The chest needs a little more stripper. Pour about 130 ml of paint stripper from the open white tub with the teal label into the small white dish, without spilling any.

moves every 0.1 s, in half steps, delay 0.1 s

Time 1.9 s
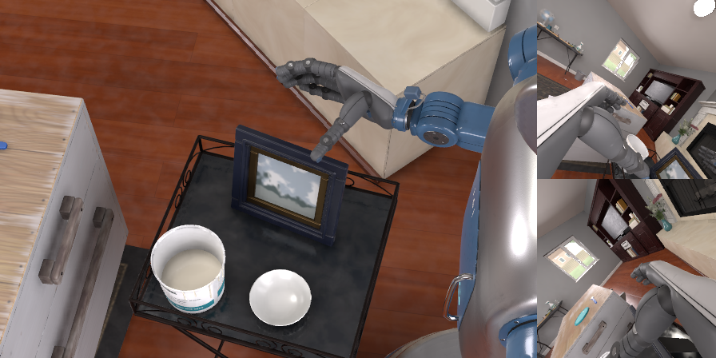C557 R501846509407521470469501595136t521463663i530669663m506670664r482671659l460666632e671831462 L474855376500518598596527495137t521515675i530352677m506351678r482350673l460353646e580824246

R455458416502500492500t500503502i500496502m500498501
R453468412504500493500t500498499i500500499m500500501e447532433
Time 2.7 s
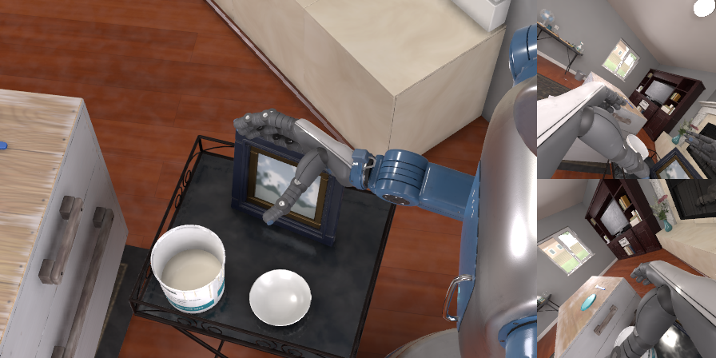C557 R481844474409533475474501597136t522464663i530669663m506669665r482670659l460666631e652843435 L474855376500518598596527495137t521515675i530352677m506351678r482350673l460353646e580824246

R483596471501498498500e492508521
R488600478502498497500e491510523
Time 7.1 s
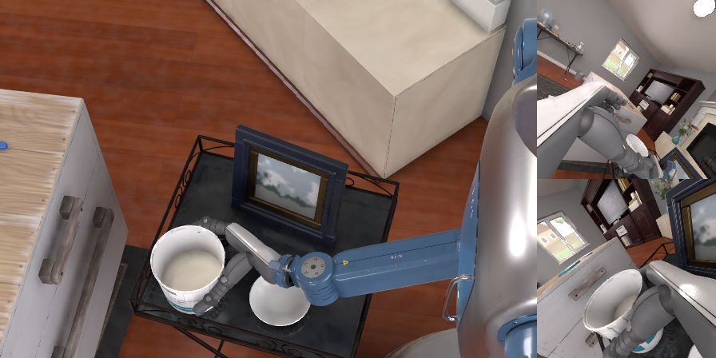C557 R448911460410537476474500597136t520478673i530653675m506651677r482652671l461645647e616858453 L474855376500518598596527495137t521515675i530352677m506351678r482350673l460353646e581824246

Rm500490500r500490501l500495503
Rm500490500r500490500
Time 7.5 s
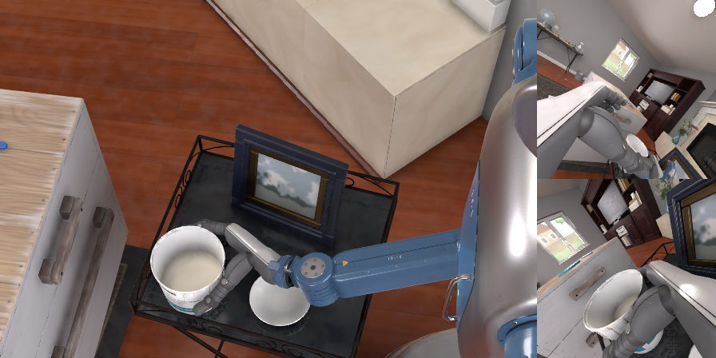C557 R447911460410537476474500597136t521478672i530654674m506640678r482639672l461639650e616858453 L474855376500518598596527495137t521515675i530352677m506351678r482350673l460353646e581824246

Rt501531507i500487504m500496501
Rt501530505i500487503m500493500
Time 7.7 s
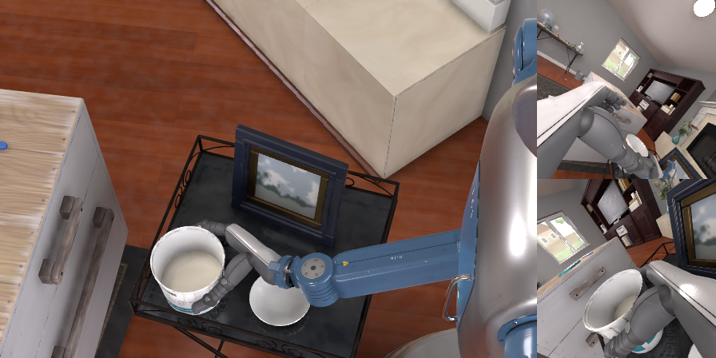C557 R448911460410537476474500597136t521486675i530651675m505642679r482644673l460643648e616858453 L474855376500518598596527495137t521515675i530352677m506351678r482350673l460353646e581824246

hold
Rm500492500
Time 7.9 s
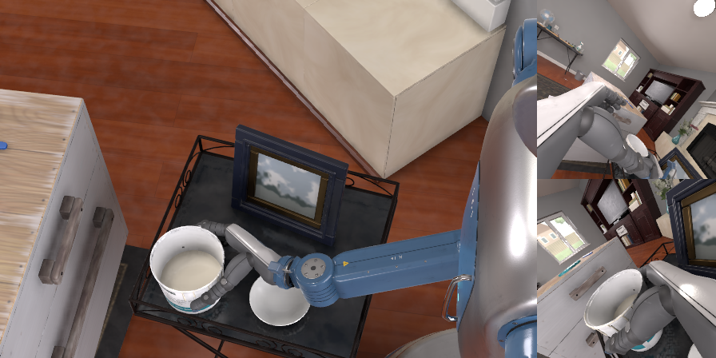C557 R448911460410537476474500597134t521491676i530650675m505643678r482644672l460643648e616858453 L474855376500518598596527495137t521515675i530352677m506351678r482350673l460353646e581824245

Rm500491500
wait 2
R502492501500502500500
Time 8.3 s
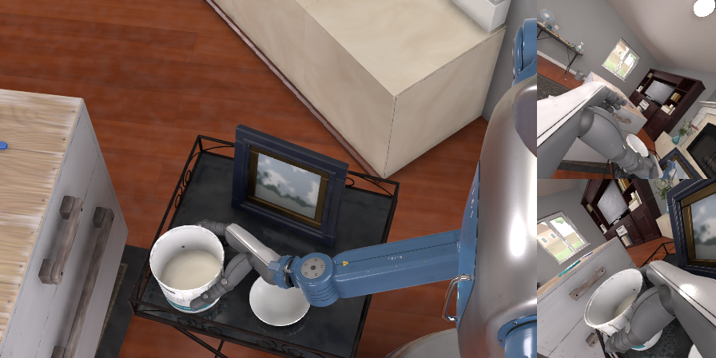C557 R447911460410537476474500597133t522491676i530649675m505643678r482644672l460643648e616858453 L474855376500518598596527495137t521515675i530352677m506351678r482350673l460353646e581824245

R502482501501502498500
R500466500501504498500
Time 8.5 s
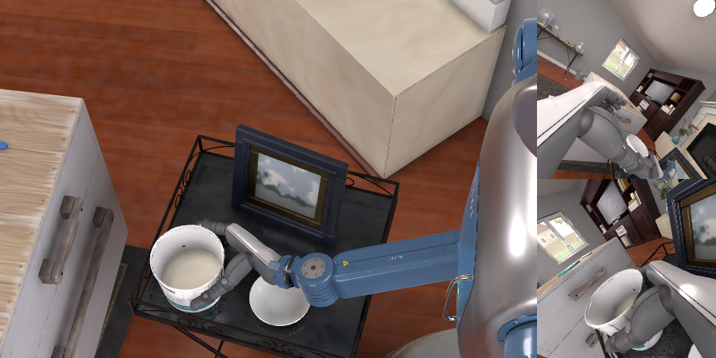C557 R448910460410538477475500597133t520491676i529649675m505643678r482644672l460643648e616858453 L474855376500518598596527495137t521515675i530352677m506351678r482350673l460353646e581824246

R504452500502506497500
R519436500504510493500t503529505i500483506m501486500r500497500l501498501e520494491
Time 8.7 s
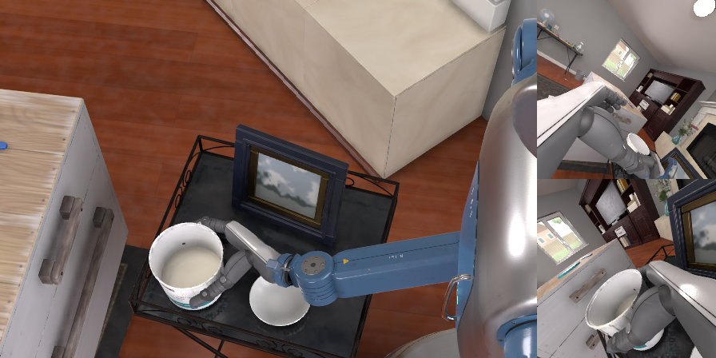C557 R448907460410539478476500597133t519492676i529649675m505643678r482644672l460643648e616858451 L474855376500518598596527495137t521515675i530352677m506351678r482350673l460353646e581824245

R538434500505514491500r500494500l501496502e529494518
R560450497507516493500e539492547
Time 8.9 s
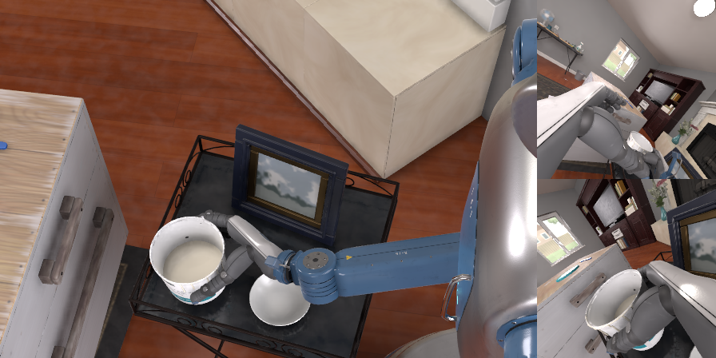C557 R450900460411542483481499598136t518490676i530651675m505643678r482643672l460642648e619857449 L474855376500517598596527495137t521515675i530352677m506351678r482350673l460353646e581823245

R579472497507516493500e541490567
R586484497504514493500i499480506m501487500r500495501l500499501e540488576
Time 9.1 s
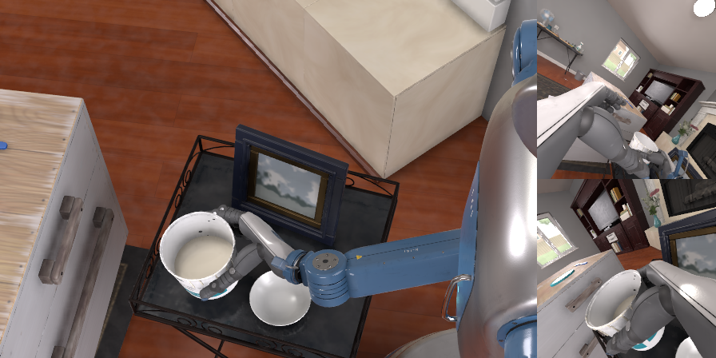C557 R458896460412546490487497599136t518489676i530652675m504642678r482640672l461640650e623856454 L474855376500517598596527495137t521515675i530352677m506351678r482350673l460353646e581824246

R585486498504514493500e531486580
R587486499505514491500e525484574
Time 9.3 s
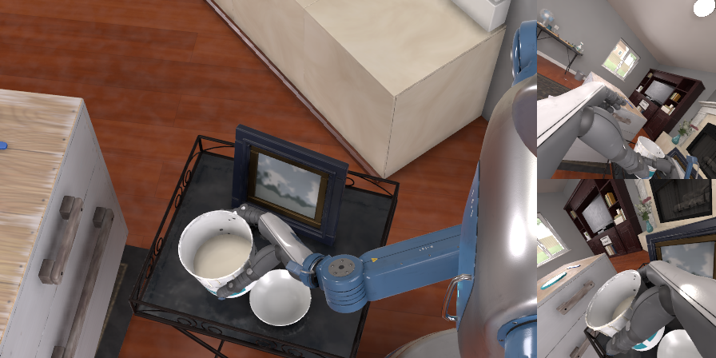C557 R467895460413549496493496600136t518489676i530653675m504641678r482639673l461640650e628855461 L474855376500518598596527495137t521515675i530352677m506351678r482350673l460353646e581824246

R587486499506514490500e534484537
R587488499508514486500e543484503
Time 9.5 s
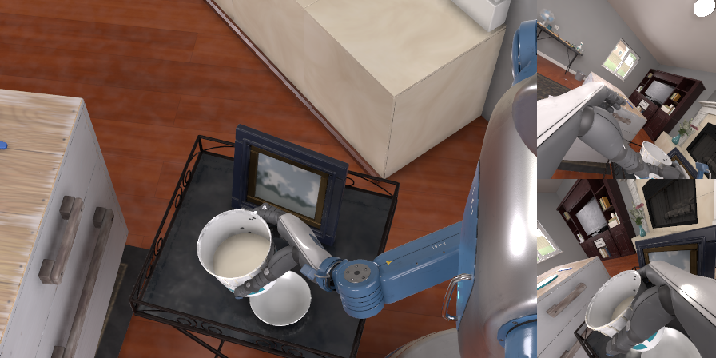C557 R477894460415552502499494600136t518488676i530653675m504641678r482639673l461637651e631853469 L474855376500518598596527495137t521515675i530352677m506351678r482350673l460353646e581823246

R588490498509514485500e538486502
R585488498512512481500e530486509
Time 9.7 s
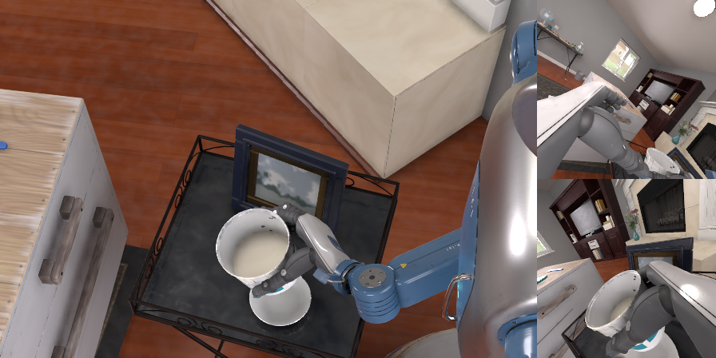C557 R487893460418557509504491599136t518488676i530653675m504641678r482639673l461637651e636852469 L474855376500517598596527495137t521515675i530352677m506351678r482350673l460353646e581824246

R583490499513510475500e531488496
R574492498515510472500e530490478 L502498501
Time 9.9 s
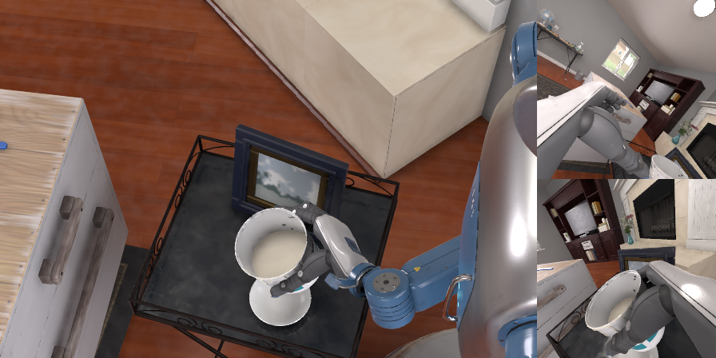C557 R496893460423563515507486599136t518488676i529653675m504641678r482639673l461637651e640850470 L474855376500518598596527495137t521515675i530352677m506351678r482350673l460353646e581824245

R564492499515508472500e512494491
R555492498513506471500e497500512
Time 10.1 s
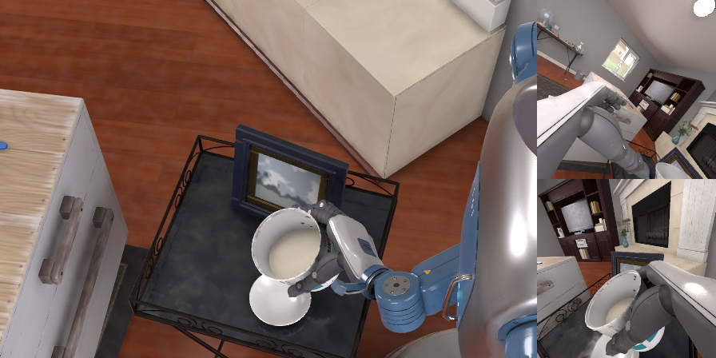C557 R504893460431570521509480598136t519488676i529653675m504640678r482638673l461637651e643849468 L475855376500518598596527495137t521515675i530352677m506351678r482350673l460353646e581824245

R547496500513504471500e494502506
R537498501511502474500e498502492
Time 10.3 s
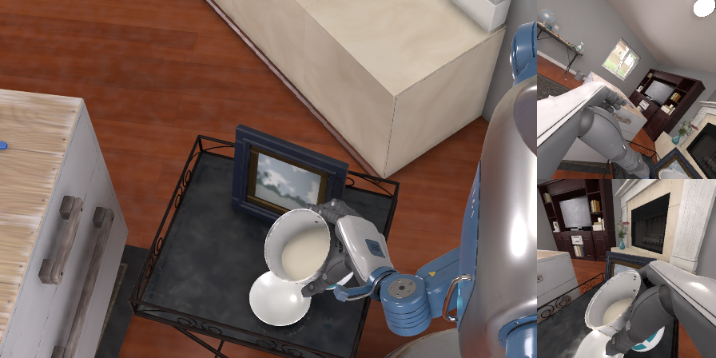C557 R509892460438574524508476597136t519488676i529653675m504640678r482638673l461637651e643848469 L475855376500518598596527495137t521515675i530352677m506351678r482350673l460353646e581823245

R529496502509502477500e499502486
R522496499507502481500
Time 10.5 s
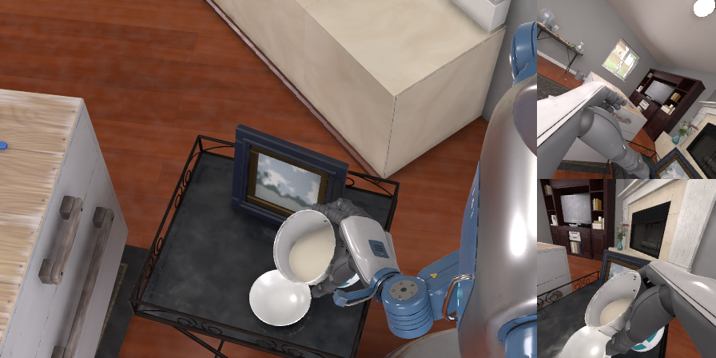C557 R514893460447580529506470595136t519488676i529653675m504640678r482638673l461637651e643849469 L474855376500518598596527495137t521515675i530352677m506351678r482350673l460353646e581824245

R517496499507500485500
R512496500505500489500
